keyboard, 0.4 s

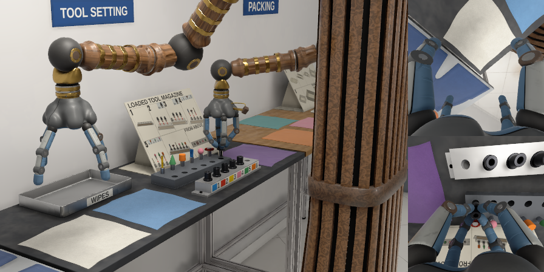R 64 550 2100, 0 100 0, -99 0 -15, 17, tips 0 -19 178, 18 0 178, 0 18 178, -18 0 179. L -332 416 1359, 0 100 0, 55 0 84, 195, tips 0 110 179, 110 0 179, 0 -110 179, -110 0 179. Base. Camera 648, 0 24 97, 100 0 0

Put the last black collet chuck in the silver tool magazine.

R> d26 r15 s11 x15 thumb 0 2 -2 index -3 0 -4 middle 0 -3 -4 ring 3 0 -4
